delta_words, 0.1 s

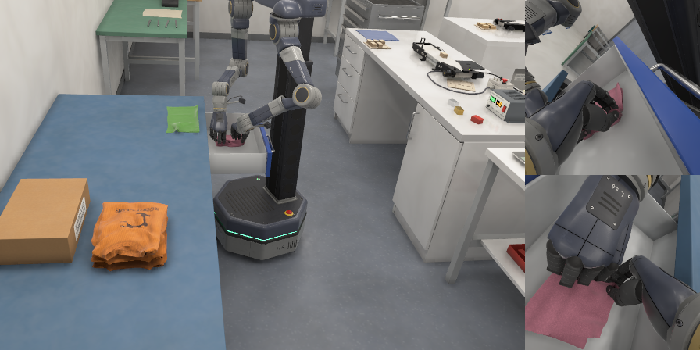R -115 1034 2004, -1 97 25, 4 25 -97, 0, tips 17 46 122, 23 58 126, 4 54 125, -13 49 122, -27 51 109. L -19 1034 2008, -5 97 25, 18 26 -95, 0, tips 16 -45 121, 20 -59 125, 4 -57 125, -13 -53 122, -28 -55 109. Base. Camera 1727, 4 52 85, 100 -7 0

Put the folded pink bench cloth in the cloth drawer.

R right 1 down 5 near 8 tipaway 0t502519491i497481492m501495497l500500500 L right 1 down 5 near 8 tipaway 0t502482491i499515494m501506497r500499500l500500500 B500500500
